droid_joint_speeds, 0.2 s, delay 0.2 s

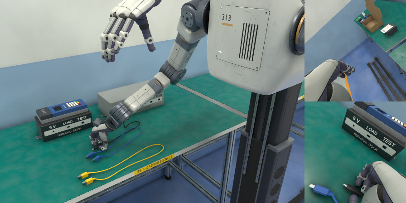R joints -15 36 -10 96 -8 -68 106, 397 -460 -2, 20 5 -98, 23 -97 0, 10, tips 18 30 106, 18 66 108, 6 44 74, -10 40 66, -21 39 59. L joints 116 14 -86 111 -99 95 -84, 449 -46 526, 0 0 -100, -100 0 0, 96, tips 15 12 123, 21 -106 124, 4 -106 125, -13 -107 122, -28 -104 102. Torso joints 859. Base. Camera 742 472 677, -51 -75 -43, -82 57 -1

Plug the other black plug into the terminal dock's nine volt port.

[0.00, 0.00, 0.00, 0.00, 0.00, 0.00, 0.00, 0.94, -0.001, 0.029, 0.003, 0.000, -0.025, 0.000, 0.000, 0.000, 0.000, 0.000, 0.000, 0.000, 0.000, 0.000, 0.000, 0.00, 0.00, 0.00, 0.00, 0.00, 0.00, 0.00, 0.00, 0.000, 0.000, 0.000, 0.000, 0.000, 0.000, 0.000, 0.000, 0.000, 0.000, 0.000, 0.000, 0.000, 0.000, 0.000, 0.000, 0.000, 0.000, 0.00]
